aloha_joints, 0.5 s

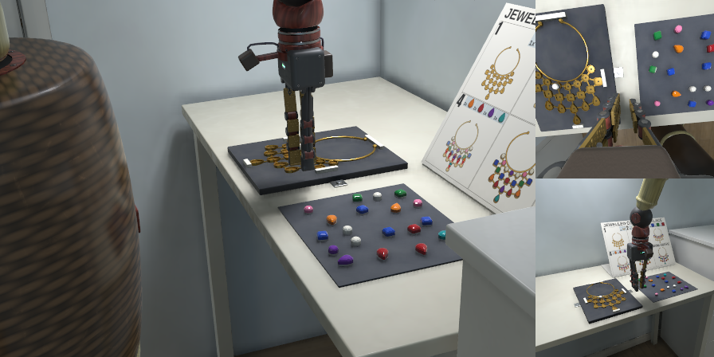R joints -24 38 37 84 1 20 36, 542 227 846, 1 1 -100, -23 -97 -1, 19. Torso joints 373. Camera 57 -674 1246, 39 83 -39, 89 -44 -6
[-0.414, 0.660, 0.653, 1.462, 0.009, 0.349, 0.633, 0.14, 0.373]

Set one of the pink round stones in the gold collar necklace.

[-0.318, 0.605, 0.726, 1.566, -0.026, 0.236, 0.597, 0.14, 0.373]
